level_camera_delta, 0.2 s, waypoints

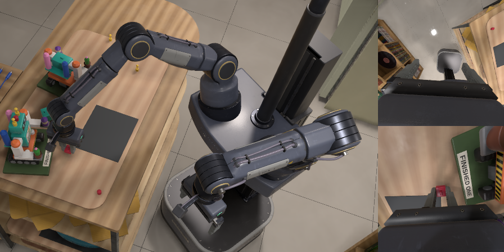R -244 1347 749, 0 100 0, -97 0 25, 23. L 163 1047 419, 0 100 0, -61 0 79, 110. Base. Camera 2237, 11 83 54, 99 -13 0

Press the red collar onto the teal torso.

R496461519500487500477 L500500500500500500500 B500500500
